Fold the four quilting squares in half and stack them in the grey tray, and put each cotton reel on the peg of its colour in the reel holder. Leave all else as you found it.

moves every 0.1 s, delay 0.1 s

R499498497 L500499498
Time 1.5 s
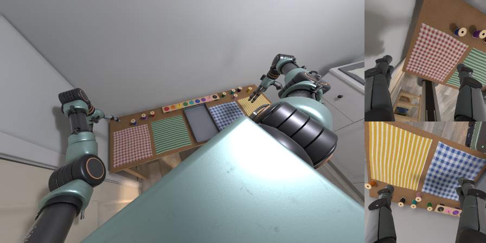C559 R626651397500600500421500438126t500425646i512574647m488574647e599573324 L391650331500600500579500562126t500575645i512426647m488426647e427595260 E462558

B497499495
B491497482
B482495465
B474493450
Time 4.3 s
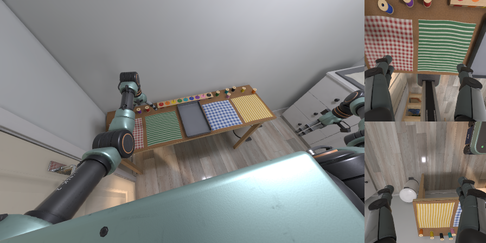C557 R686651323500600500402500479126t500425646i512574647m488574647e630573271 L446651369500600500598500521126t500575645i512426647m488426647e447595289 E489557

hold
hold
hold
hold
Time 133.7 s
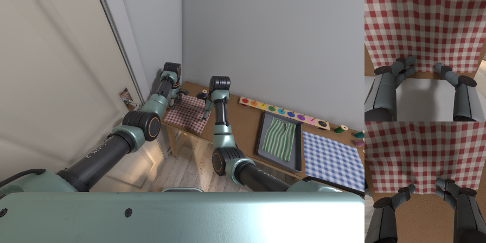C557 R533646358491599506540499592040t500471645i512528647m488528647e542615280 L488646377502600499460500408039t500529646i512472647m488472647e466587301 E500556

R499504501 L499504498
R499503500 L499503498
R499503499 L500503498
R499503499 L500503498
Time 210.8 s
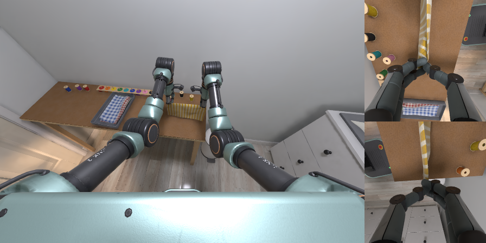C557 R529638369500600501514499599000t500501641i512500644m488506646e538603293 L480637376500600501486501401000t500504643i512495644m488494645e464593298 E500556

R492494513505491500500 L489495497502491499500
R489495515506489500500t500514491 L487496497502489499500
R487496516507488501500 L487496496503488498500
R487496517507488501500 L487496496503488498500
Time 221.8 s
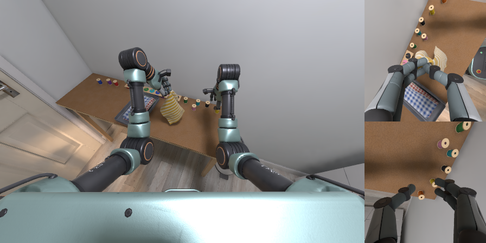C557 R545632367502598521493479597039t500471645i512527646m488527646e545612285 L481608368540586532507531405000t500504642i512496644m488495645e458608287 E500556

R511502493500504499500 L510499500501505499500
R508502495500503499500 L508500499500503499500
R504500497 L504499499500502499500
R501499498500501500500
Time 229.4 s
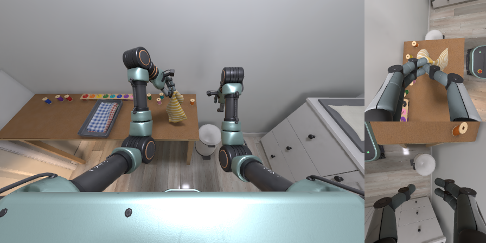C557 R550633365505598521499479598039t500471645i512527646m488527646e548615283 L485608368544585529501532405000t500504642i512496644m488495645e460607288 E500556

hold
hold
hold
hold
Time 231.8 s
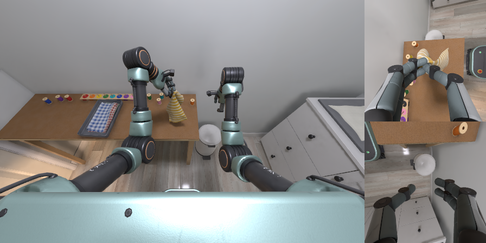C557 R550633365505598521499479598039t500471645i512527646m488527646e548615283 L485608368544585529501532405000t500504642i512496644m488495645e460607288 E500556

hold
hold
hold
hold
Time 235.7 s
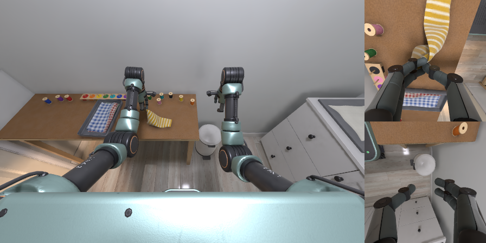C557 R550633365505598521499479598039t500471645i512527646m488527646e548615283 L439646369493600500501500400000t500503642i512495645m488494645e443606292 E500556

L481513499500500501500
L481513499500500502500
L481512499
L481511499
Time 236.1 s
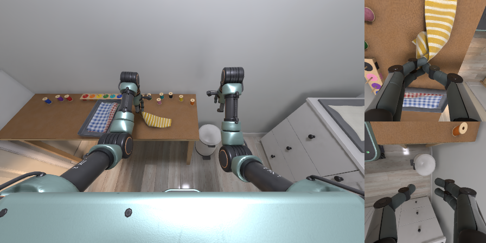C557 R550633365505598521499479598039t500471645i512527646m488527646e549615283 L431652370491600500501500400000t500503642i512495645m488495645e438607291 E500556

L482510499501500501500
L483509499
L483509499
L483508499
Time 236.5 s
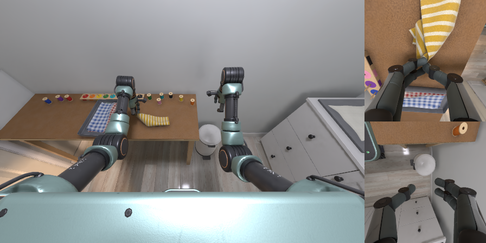C557 R550633365505598521499479598039t500471645i512527646m488527646e549615283 L423657370490599500501500400000t500503642i512495645m488495645e433608290 E500556

L484507499
L485506499
L485506499
L486505499
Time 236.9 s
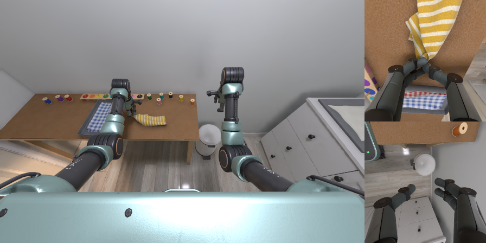C557 R550633365505598521499479598039t500471645i512527646m488527646e549615283 L415661369490599500501500400000t500503642i512495645m488495645e429607290 E500556

L487505499
L489504498
L490504498
L490503499
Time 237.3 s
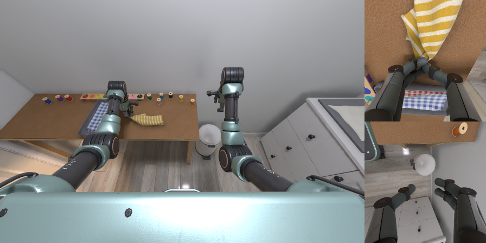C557 R550633365505598521499479598039t500471645i512527646m488527646e549615283 L410664369490599500501500400000t500503642i512495645m488495645e425606290 E500556

L491502499
L493501499
L495501499
L497500499
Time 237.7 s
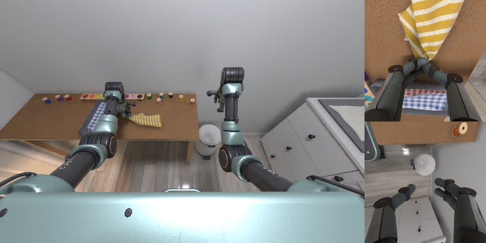C557 R550633365505598521499479598039t500471645i512527646m488527646e549615283 L406666369490599500501500400000t500503642i512495645m488495645e423605290 E500556

hold
hold
hold
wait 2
L502498498
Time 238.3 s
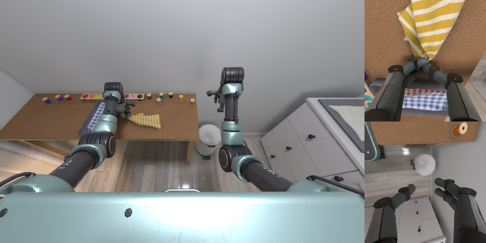C557 R550633365505598521499479598039t500471645i512527646m488527646e549615283 L405666369490599500501500400000t500503642i512495645m488495645e423605290 E500556

hold
hold
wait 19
L501499499
L503499499 B500501500
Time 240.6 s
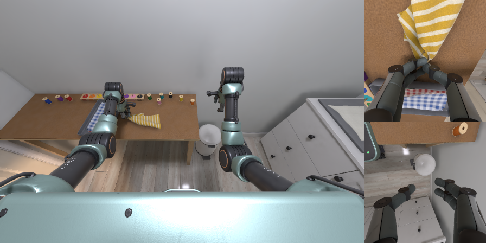C557 R550633365505598521499479598039t500471645i512527646m488527646e549615283 L405666369490599500501500400000t500503642i512495645m488495645e423605290 E500556

L504498499 B500503501
L505499499 B500504501
L506499499 B500505501
L508499500 B500507501
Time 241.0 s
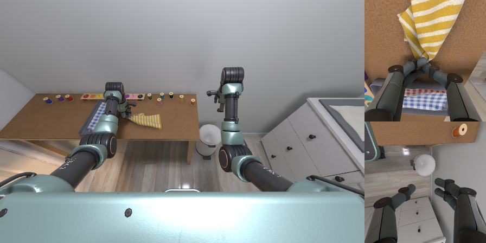C557 R550633365505598521499479598039t500471645i512527646m488527646e548615283 L407666369490599500501500400000t500503642i512495645m488495645e424606290 E500556

L509499500 B500508501
L510499500 B500508501
L512499500500501500500 B500509502
L513498500 B500510502
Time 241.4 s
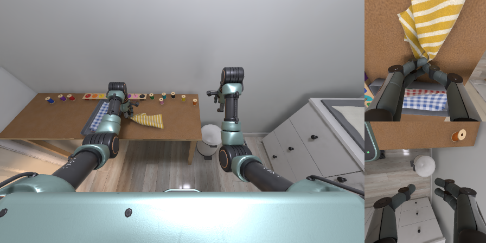C557 R550633365505598521499479598039t500471645i512527646m488527646e549615283 L410666370490599500501500400000t500503642i512495645m488495645e426606290 E500556

L514498500 B500512502
L515499500 B500512502
L516499500 B500513502
L517499500500501500500 B500514503
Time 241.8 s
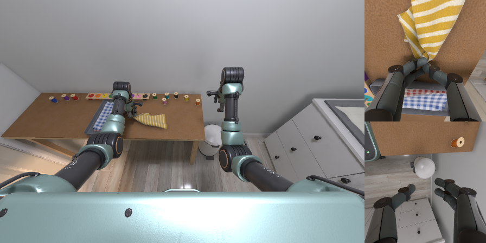C557 R550633365505598521499479598039t500471645i512527646m488527646e548615283 L416666371490599500500500400000t500503642i512495645m488495645e429606291 E500556

L517499500 B500515503
L518499500 B500515503
L518499500 B500515503
L520498501500501500500 B500516503
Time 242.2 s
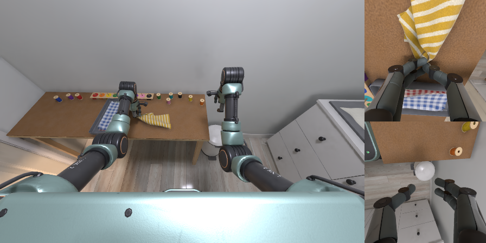C557 R550633365505598521499479598039t500471645i512527646m488527646e549615283 L424666371490599500499500400000t500503642i512495645m488495645e434607291 E500556

L520498501 B500516503
L520499500 B500517503
L520499500 B500517503
L521499500500501500500 B500517503
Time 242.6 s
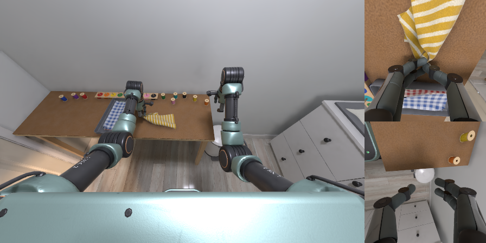C557 R550633365505598521499479598039t500471645i512527646m488527646e548615283 L432666372490599500498500400000t500503642i512495645m488495645e439606292 E500556

L520498500 B500517503
L521499500 B500517503
L520499500 B500516503
L520499500500501500500 B500516503
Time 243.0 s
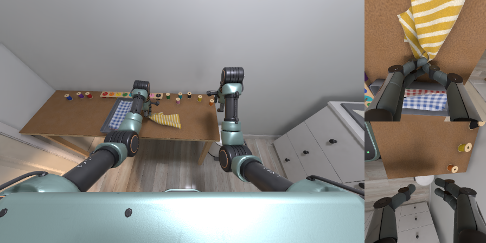C557 R550633365505598521499479598039t500471645i512527646m488527646e548615283 L441666373490599500497500400000t500503642i512495645m488495645e445605293 E500556

L520498500 B500517503
L519498500 B500516503
L518499500 B500515502
L518499499500501500500 B500515502
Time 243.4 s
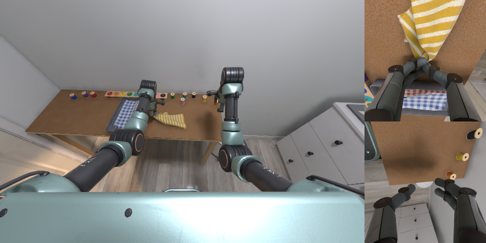C557 R550633365505598521499479598039t500471645i512527646m488527646e548615283 L450666373490599500496500400000t500503642i512495645m488495645e450604293 E500556

L517499499 B500515503
L517499499 B500514503
L515499499 B500513502
L514498500501501500500 B500512502
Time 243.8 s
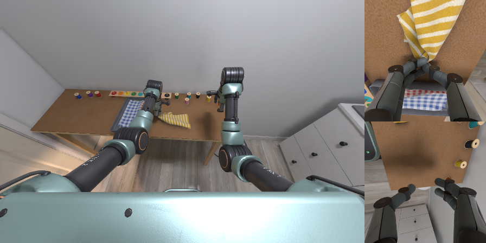C557 R550633365505598521499479598039t500471645i512527646m488527646e548615283 L457666374490599500495499400000t500503642i512495645m488495645e454602294 E500556

L514498500 B500511502
L513498499 B500511502
L511499498 B500510502
L510499498 B500508502
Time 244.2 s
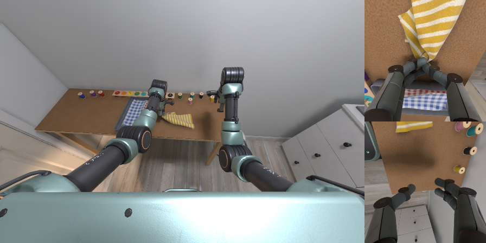C557 R550633365505598521499479598039t500471645i512527646m488527646e548615283 L463666374490599501494500400000t500503642i512495645m488495645e457600295 E500556

L509499499 B500507501
L508499499 B500506501
L506499499 B500505501
L504498499500501500500 B500504501
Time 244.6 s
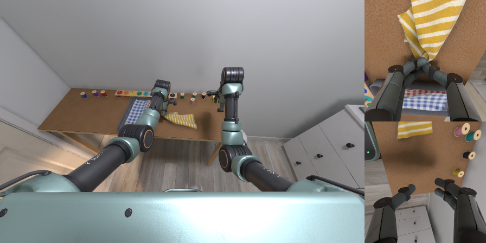C557 R550633365505598521499479598039t500471645i512527646m488527646e548615283 L467666374490599501494500400000t500503642i512495645m488495645e459599295 E500556

L503498499 B500503500
L502499498
L501499498 B500501500
hold
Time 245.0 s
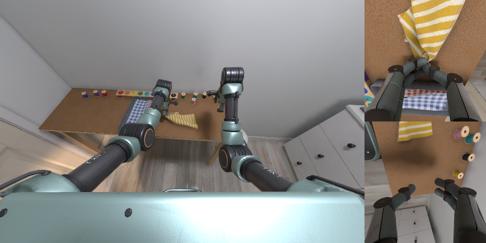C557 R550633365505598521499479598039t500471645i512527646m488527646e549615283 L469666374490599501494500400000t500503642i512495645m488495645e460598296 E500556

hold
hold
hold
hold
R495502501499500500500
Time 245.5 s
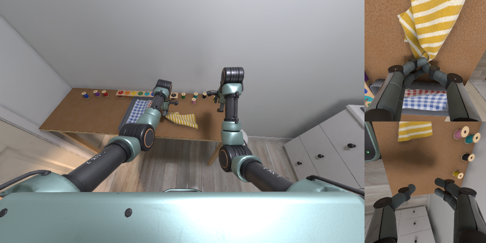C557 R550633365505598521499479598039t500471645i512527646m488527646e548615283 L469666374490599501494500400000t500503642i512495645m488495645e459598296 E500556

R489506503498499500500
R483510505497499501500
R479512507497499501500
R475515508496498501500
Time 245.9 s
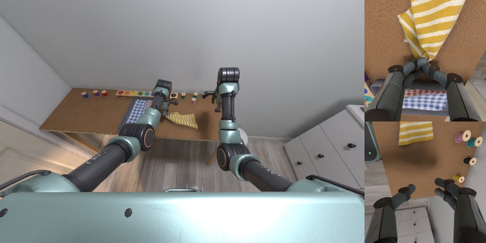C557 R546636366504598518498482598039t500471645i512527646m488527646e546613284 L469666374490599501494500400000t500503642i512495645m488495645e459598296 E500556

R473517509495498501500
R471518509495498501500
R470519510495498501500
R471518509495498501500
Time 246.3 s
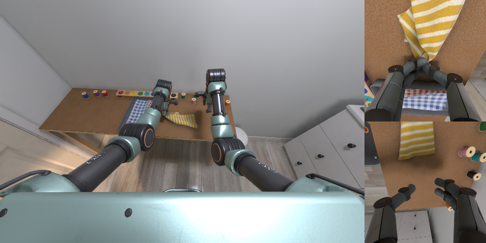C557 R534644370502599511496489599039t500471645i512527646m488527646e540608288 L469666374490599501494500400000t500503642i512495645m488495645e459598296 E500556

R473517509496498501500
R474516508496498501500
R478513507497499501500
R483510505498499501500
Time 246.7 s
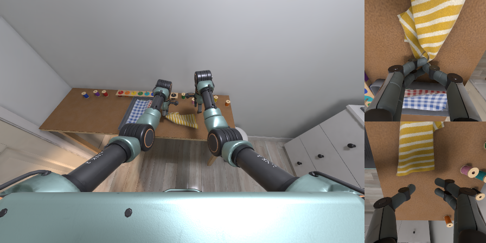C557 R522652374501600503493497600039t500471645i512527646m488527646e536600294 L469666374490599501494500400000t500503642i512495645m488495645e460598296 E500556

R488507503498499501500
R494503501
hold
R500499498
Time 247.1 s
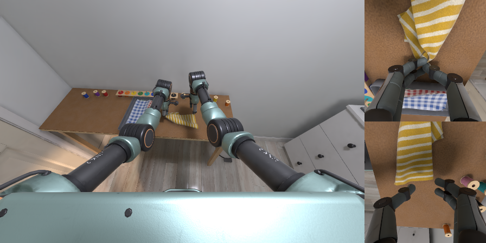C557 R516656376501600500492500600039t500471645i512527646m488527646e535593299 L469666374490599501494500400000t500503642i512495645m488495645e460598295 E500556

hold
hold
R500501498 L500498498
R500505498e501504502 Le500505501
R500510498e501509502 L500498499e501511501
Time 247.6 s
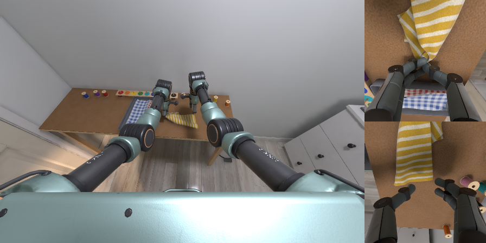C557 R516656376500600500492500600039t500471645i512527646m488527646e535593299 L469666374490599501494500400000t500503642i512495645m488495645e460598295 E500556

R501513499e501513502 L500498499e501514501
R501514499e501514502 Le501515501
R500516498e501516502 Le501516502
R500516498e501515502 Le501515502
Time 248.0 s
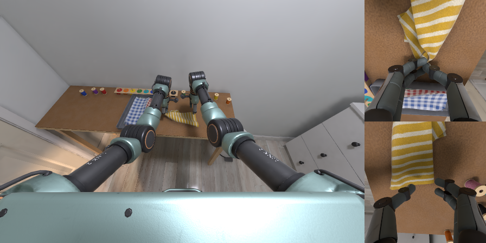C557 R516656376500600500492500600039t500471645i512527646m488527646e535592299 L469658374490599501494500400000t500503642i512495645m488495645e460598295 E500556

R500515499e501514502 Le501513503
R501513499e501512502 L500499499e500511503
R500510498e501508502 Le500507503
R500505498e501503502 L500499499
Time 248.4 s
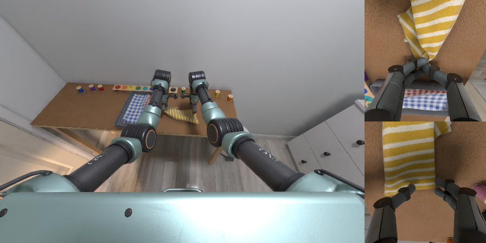C557 R516655376500600500492500600039t500471645i512527646m488527646e535593299 L469651374490599501494500400000t500503642i512495645m488495645e461598295 E500556

hold
hold
hold
R499501499
R498504500500499500500
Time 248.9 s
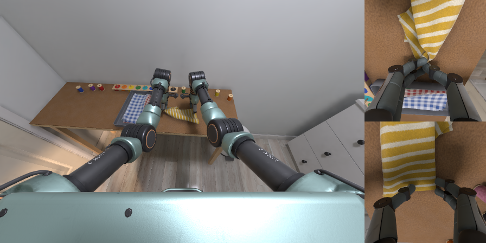C557 R516656376500600500492500600039t500471645i512527646m488527646e535594299 L469651374490599501494500400000t500503642i512495645m488495645e461598295 E500556

R497505501499498500500
R496505502499498500500
R496505501500498500500
R497505500500498500500
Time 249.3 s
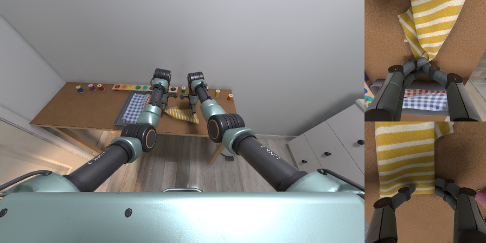C557 R515658377500600499490501599039t500471645i512527646m488527646e535589302 L469651374490599501494500400000t500503642i512495645m488495645e461598295 E500556

R497506499
hold
R498505498500500501500t500502500i500502501
Rt500503500
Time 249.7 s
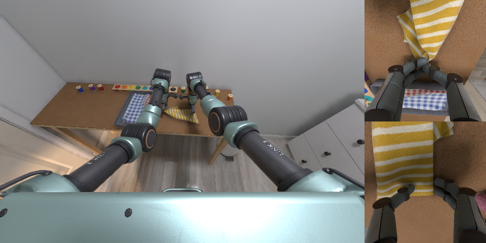C557 R514659379501600498488502599040t500470645i512526646m488527646e535584305 L469650375490599501494500400000t500503642i512495645m488495645e461598296 E500556

R498504498m500502501
Ri500503501
R498503497t500504500
Ri500504501m500503501
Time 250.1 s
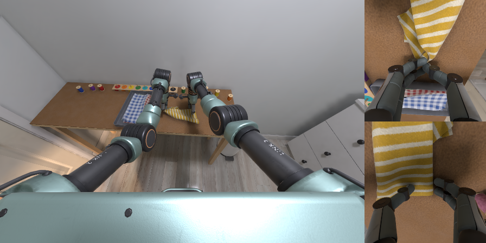C557 R514659379500600498488502599039t500470645i512526646m488526646e536583305 L469651375490599501494500400000t500503642i512495645m488495645e461598296 E500556

Rt500504500m500503501
Rt500504500i500504501
Rm500503501
R499503498i500504501
Rm500503501
hold
Ri500504501m500504501
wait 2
Rt500507500i500497501m500496501
R499503498t500506498i500497499m500497499
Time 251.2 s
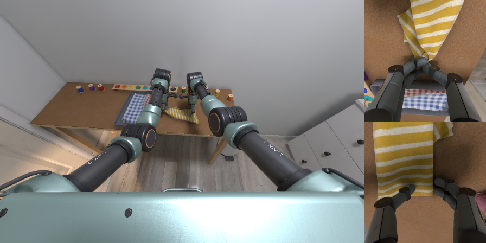C557 R514659379500600498488502599038t500472646i512527647m488527647e536584305 L469651375490599501494500400000t500503642i512495645m488495645e461598296 E500556

R499503498501500500500t500514496i500490498m500490498
Rt500521492i500483495m500483495
Rt500516494i500486496m500486496
R500502496t500493504i500503502m500503502
